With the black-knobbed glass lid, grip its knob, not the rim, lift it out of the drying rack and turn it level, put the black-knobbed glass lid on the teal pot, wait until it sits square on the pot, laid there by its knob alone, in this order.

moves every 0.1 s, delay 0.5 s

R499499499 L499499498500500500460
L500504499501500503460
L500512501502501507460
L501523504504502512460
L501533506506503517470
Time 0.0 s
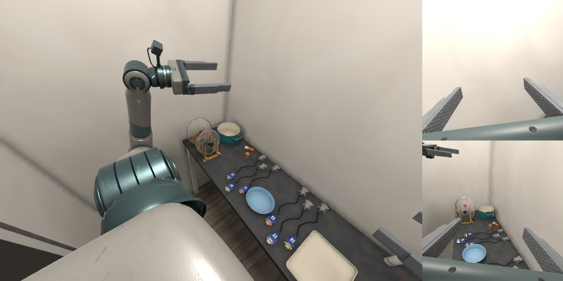C543 R600585278472523593596510526128e612627154 L510541380595508531529520406128e423617356

L501540508508503520500
L501543509508503522500
L500545509508503523500
L500545509508503524500
L499545509508502524500
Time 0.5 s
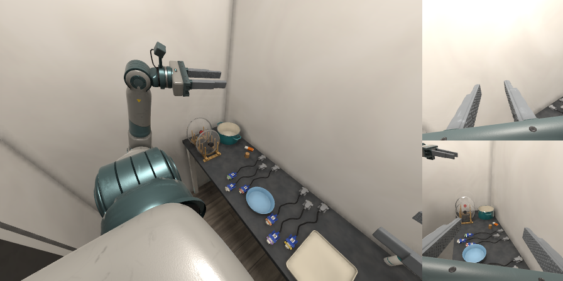C543 R600585278472523593596510526128e612627154 L511546380594515530526525407045e422616356

L499544509508502524500
L498544509508502524500
L498543509508503524500
L498543509508503524500
L497543509508503524500e487475506
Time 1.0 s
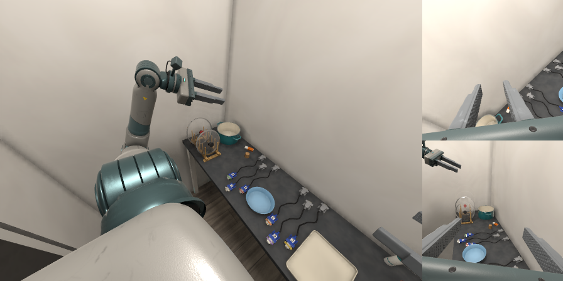C543 R600584278472523593596510526128e612627154 L511564385587540529512541410045e417613355

L497542508509503524500
R500499498 L497542507509503524500
L496541507508503524500
L496541507508503523500
L496540506508503523500
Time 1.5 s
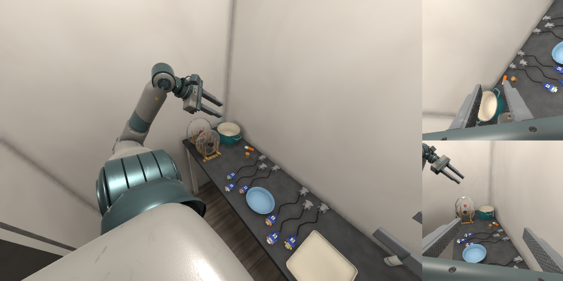C543 R600585278472523593596510526128e612627154 L511583389570564532492552415045e412607356

L495540506508503523500
L495538505509503524500
L495538504508503524500
L495537503508503523500
L495536503508503522500
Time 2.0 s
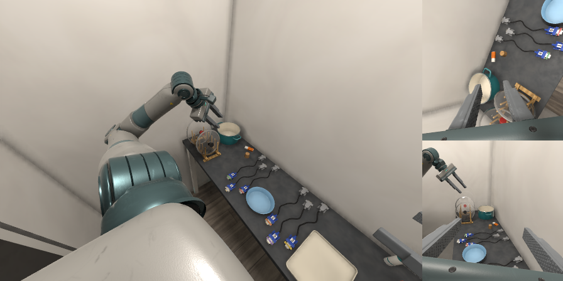C543 R600585278472523593596510526128e612627154 L510601393547579538470555422045e408596360

L494534503508503522500
L494532502508503521500e549400533
L493531501507503521500
L494532499507503521500
L495533498507503521500
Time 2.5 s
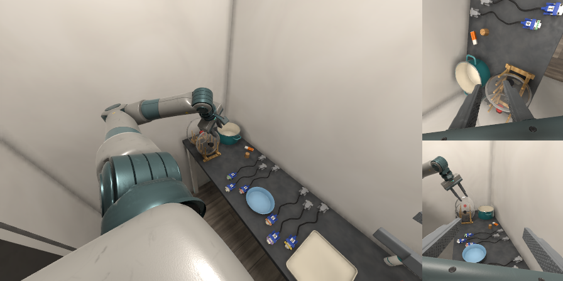C543 R600585278472523593596510526128e612627153 L508617395521586546449550430045e411578368

L496533497507503522500
L496532495506503521500
L497527495505503518500
L497520496504502513500e566500504
L497512497503501508500
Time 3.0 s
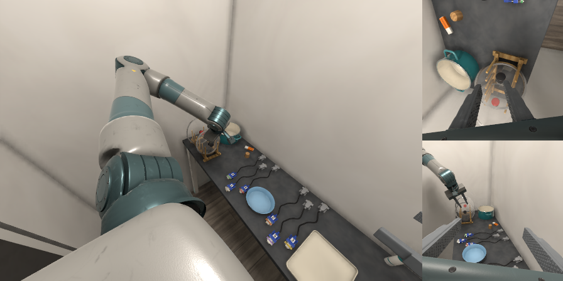C543 R600584278472523593596510526128e612627154 L506630397497583556433540437045e431541381

hold
hold
hold
hold
hold
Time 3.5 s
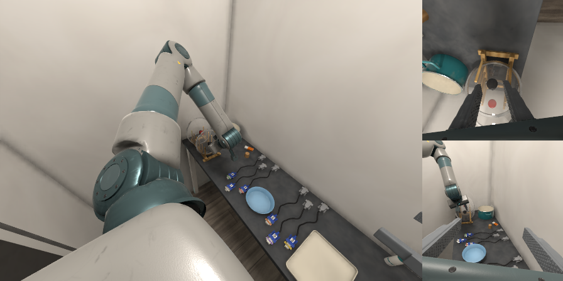C543 R600584278472523593596510526128e612627153 L504642396478574563422526443045e467533387

hold
hold
L499498498
hold
hold
L499498499
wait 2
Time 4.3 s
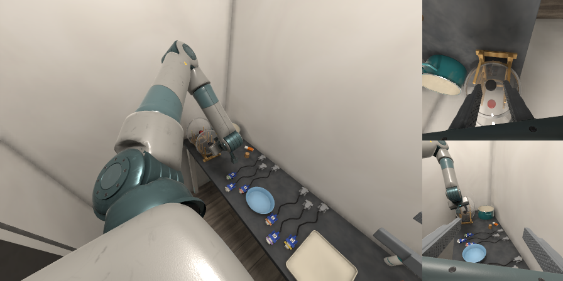C543 R600584278472523593596510526128e612627153 L504644395477573564422525443045e472533387

L500500501
L500507508499501500500e508495499
L499516517e508496500
L495522525499501499500e504502500
L490524529
L488521527
L489516522
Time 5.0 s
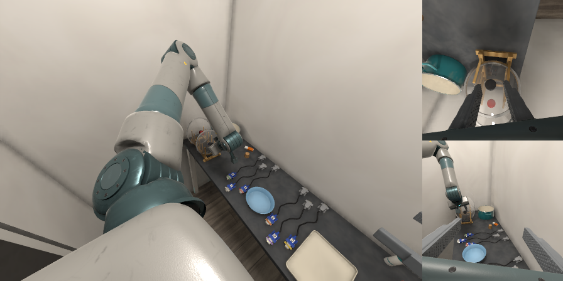C543 R600584278472523593596510526128e612627153 L504643395477573564422525443045e472532387

L493509513
hold
L499500501
hold
L499499499
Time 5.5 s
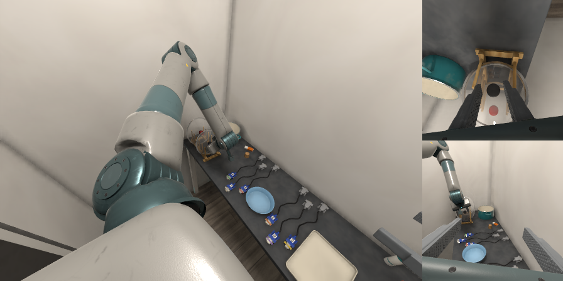C543 R600584278472523593596510526128e612627153 L502651405477574563421524443045e472533387

hold
L499499499500500500460
L499499499500500500460
L500499499500500500460
hold
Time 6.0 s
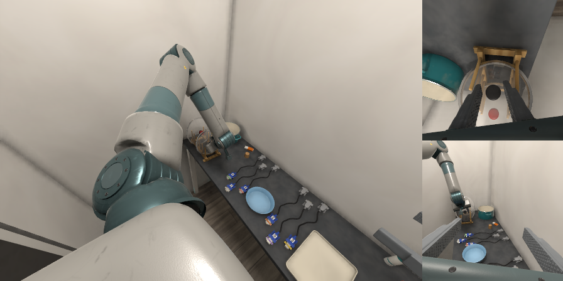C543 R600584278472523593596510526128e612627153 L500654408478574563421525443045e470535387

hold
L499499499500500500471
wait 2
L499495499
L499489499
L499479499
L499470499
L499459499
L499450499
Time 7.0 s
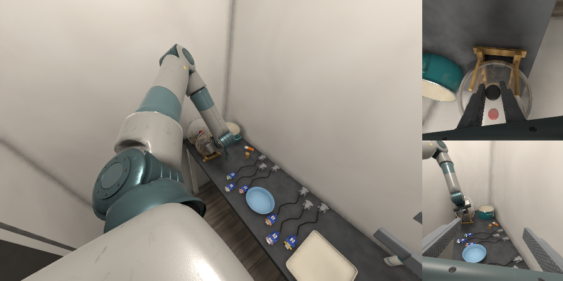C543 R600584278472523593596510526128e612627153 L500654408478575563421524443029e470535387

L500446500500497499500
L502447502500494495500
L503456506499489491500
L505469509498486487500
L506481512497484485500
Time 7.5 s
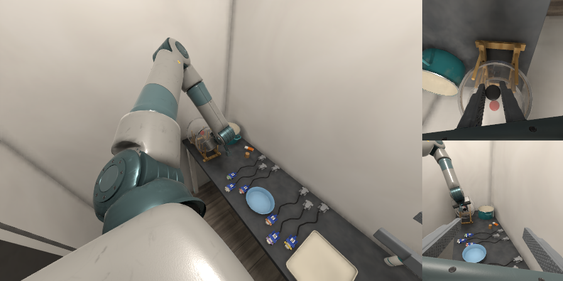C543 R600584278472523593596510526128e612627153 L500646408478575562421524443029e465529386

L508488514496483484500
L510491517496482483500
L513493519496482483500
L514496521497482483500
L515498522497483483500
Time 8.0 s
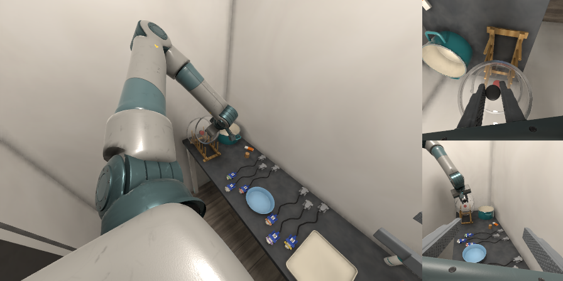C543 R600584278472523593596510526128e612627153 L501628410479578559430530435029e451520381

L515500524497482483500
L516501525497482482500
L517503525497482482500
L518504526497483482500
L518505526497483483500
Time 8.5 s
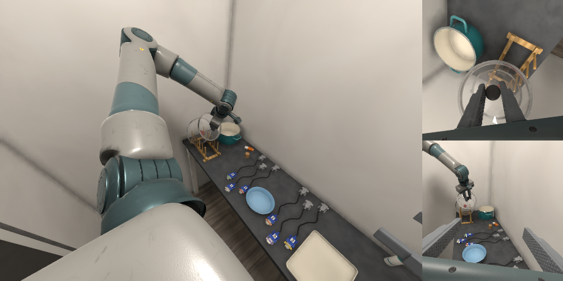C543 R600584278472523593596510526128e612627153 L505625416484585549454538420029e442523380

L518506526496482483500
L519507526496482483500
L519508525496482482500
L519508525497482482500
L519509524497482482500
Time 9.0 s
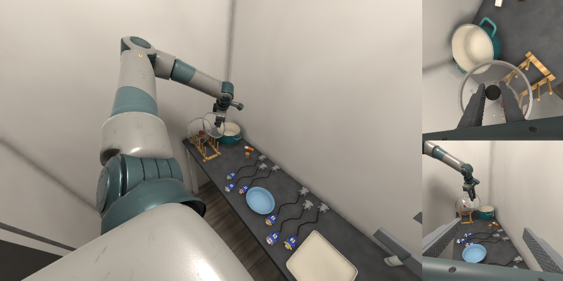C543 R600584278472523593596510526128e612627153 L512626428495591541489540409029e440529381

L518509523497482483500
L518509522497482483500
L517509520497483483500
L517509519496483482500e513508505
L515509518496483482500e513505504
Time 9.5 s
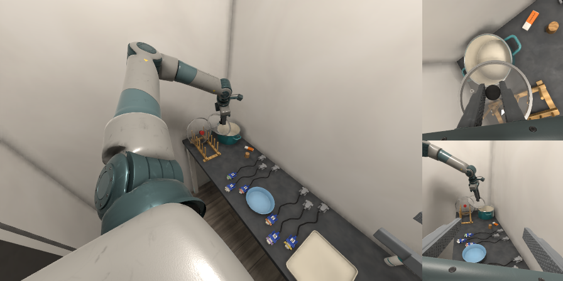C543 R600584278472523593596510526128e612627153 L520630439509593535522533408029e443533383

L515508517496482482500e517500504
L513507515497484485500e517501504
L512506514498486487500e516503504
L509504511498490491500e513504503
hold
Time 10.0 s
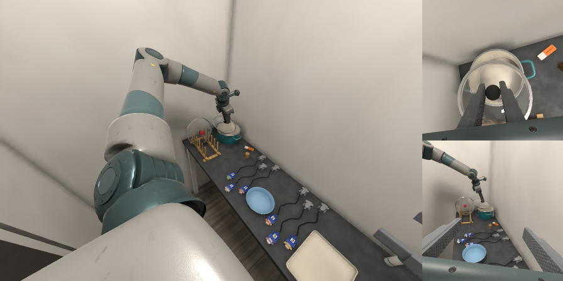C543 R600584278472523593596510526128e612627153 L527635449522591534551519416029e447536385

L502499502
hold
hold
hold
hold
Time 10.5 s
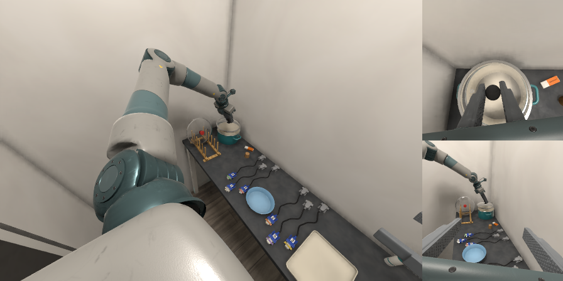C543 R600584278472523593596510526128e612627153 L533639456534587535570502429029e452537386

hold
L500497497
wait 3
L499497498
hold
hold
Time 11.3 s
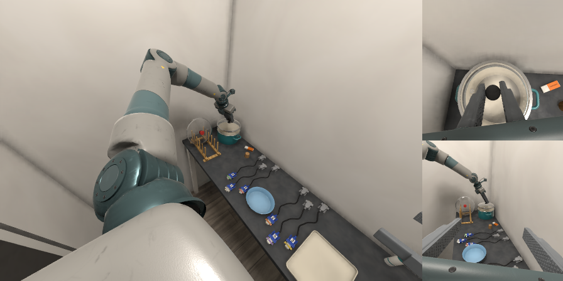C543 R600584278472523593596510526128e612627153 L533640456535587535571500430029e453538386

L500503498
L500508498e511500502
L500510498e513499502
L500508498e514498502
L499507498e509500501
L499507498e510502502
L499507498
L500507498
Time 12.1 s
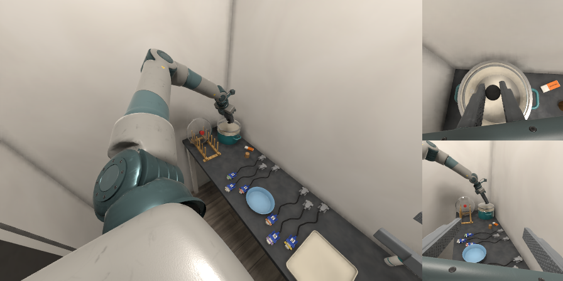C543 R600584278472523593596510526128e612627153 L533640456535587535571500430029e453538386

L500506498
L500506498
hold
hold
L499500498
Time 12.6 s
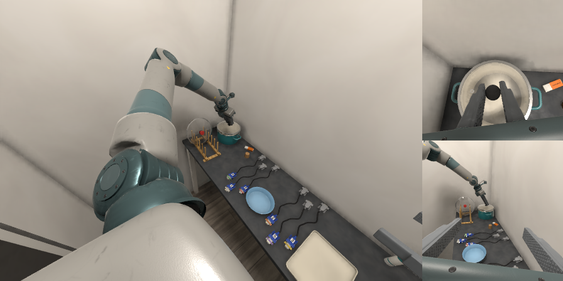C543 R600584278472523593596510526128e612627153 L533645456535587535571500430029e457537387

hold
hold
L499500499500500500533
hold
hold
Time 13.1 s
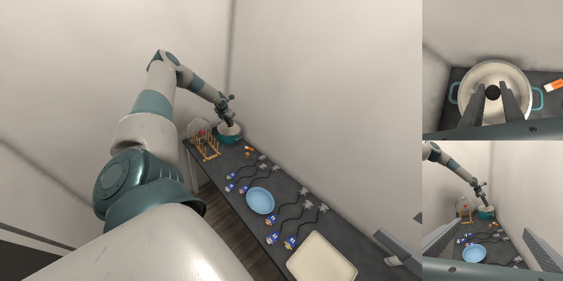C543 R600584278472523593596510526128e612627153 L534648456535587535571500430029e458539387

hold
L499497498
L498489496
L496479494
L492463491
L488451487
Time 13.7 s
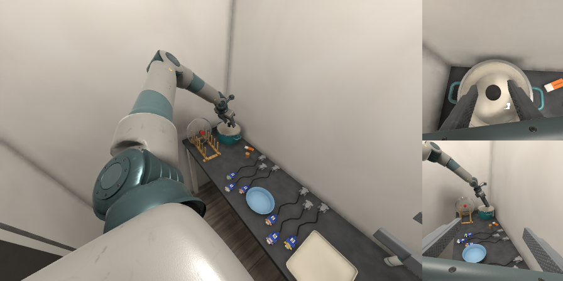C543 R600584278472523593596510526128e612627153 L534648456535587535571499430062e458539387

L485443484
L483442482e458486487
L484450483
L487461485
L491476490
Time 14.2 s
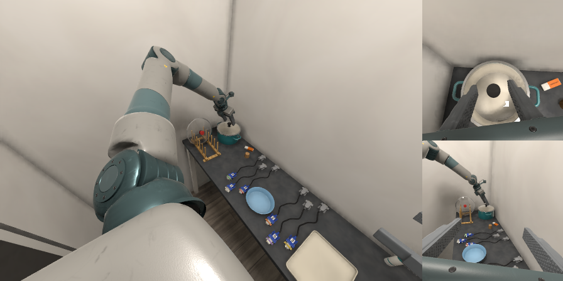C543 R600584278472523593596510526128e612627153 L532641455535587535571500430062e454536386

hold
L498495497
hold
hold
hold
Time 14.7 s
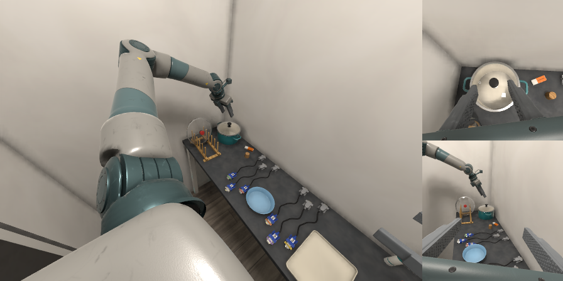C543 R600584278472523593596510526128e612627153 L527621449536586536571499430062e438530381

hold
hold
hold
hold
hold
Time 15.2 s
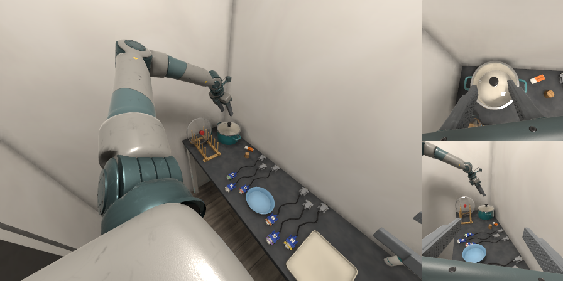C543 R600584278472523593596510526128e612627153 L526620448535587535571500430062e436530380

hold
hold
hold
hold
hold
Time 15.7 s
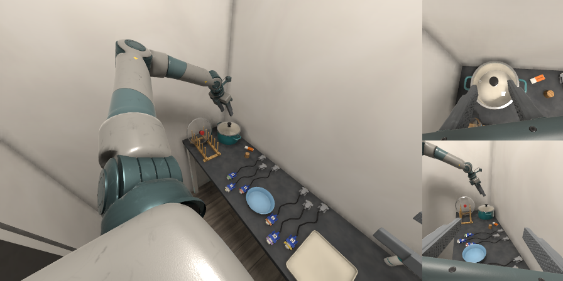C543 R600584278472523593596510526128e612627153 L526620448535587535571500430062e436530380

hold
hold
hold
hold
hold
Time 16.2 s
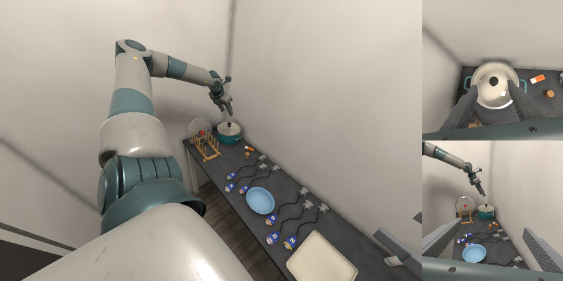C543 R600584278472523593596510526128e612627153 L526620448535587535571500430062e436530380

hold
hold
hold
hold
hold
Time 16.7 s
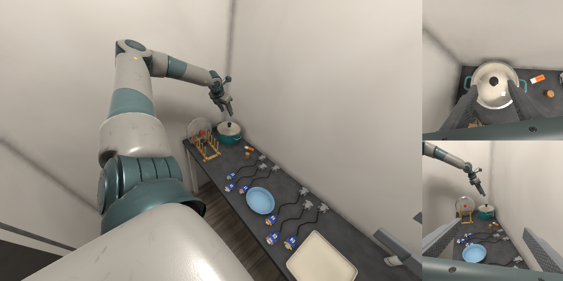C543 R600584278472523593596510526128e612627153 L526620448535587535571500430062e436530380

done
